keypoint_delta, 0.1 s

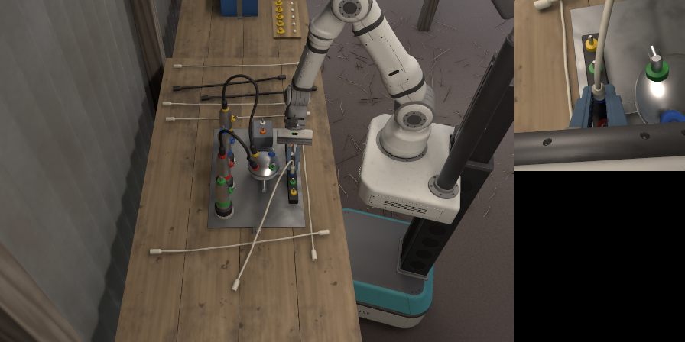R 116 1150 957, -5 73 -68, -100 0 8, 14. Base. Camera 2057, 0 77 63, 100 0 0

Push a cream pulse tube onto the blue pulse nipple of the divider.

R500498501515499497485499499 B500500500
